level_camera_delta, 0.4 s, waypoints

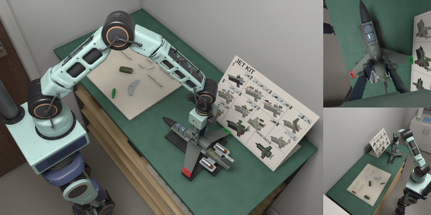R 156 1080 669, 0 100 0, 68 0 73, 36. Base. Camera 1203, 0 80 60, 100 0 0

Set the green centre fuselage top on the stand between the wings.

R500525500500500500498
